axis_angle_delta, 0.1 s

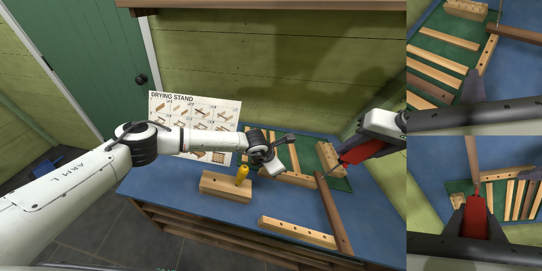R 448 -427 1024, 31 -15 -94, 46 89 1, 42. L 473 -267 876, 22 -60 -77, -94 -34 0, 0. Base. Head 5 45. Camera 148 9 1358, 71 6 -70, 9 -100 0

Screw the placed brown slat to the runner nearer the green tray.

right position: -0.1 -0.3 -1.3; rotation: -0.21 0.88 -0.42 0.8; gripper: 3.2
left position: 0.0 0.3 -1.1; rotation: 0.91 0.42 0.02 1.6; gripper: 0.0
